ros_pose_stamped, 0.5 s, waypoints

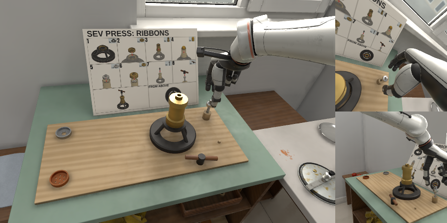R 793 -298 126, -1 0 -100, 86 -51 -1, 69, tips 21 21 177, 33 112 178, 9 112 178, -14 57 94, -30 56 84. Camera 343 163 559, 64 -40 -65, -46 -88 10
pose: {position: {x: 0.7929, y: -0.2975, z: 0.1258}, orientation: {x: -0.869, y: -0.496, z: 0.004, w: 0.001}}
gripper: {position: 0.0695}
thumb: {thumb_x: 0.0212, thumb_y: 0.0210, thumb_z: 0.1766}
index: {index_x: 0.0332, index_y: 0.1118, index_z: 0.1781}
middle: {middle_x: 0.0090, middle_y: 0.1117, middle_z: 0.1782}
ring: {ring_x: -0.0136, ring_y: 0.0572, ring_z: 0.0937}
little: {little_x: -0.0300, little_y: 0.0557, little_z: 0.0844}

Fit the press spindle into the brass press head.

pose: {position: {x: 0.7923, y: -0.2979, z: 0.1155}, orientation: {x: -0.869, y: -0.494, z: 0.003, w: 0.001}}
gripper: {position: 0.0478}
thumb: {thumb_x: 0.0213, thumb_y: 0.0329, thumb_z: 0.1766}
index: {index_x: 0.0332, index_y: 0.0998, index_z: 0.1781}
middle: {middle_x: 0.0090, middle_y: 0.0992, middle_z: 0.1782}
ring: {ring_x: -0.0137, ring_y: 0.0572, ring_z: 0.0938}
little: {little_x: -0.0300, little_y: 0.0560, little_z: 0.0839}
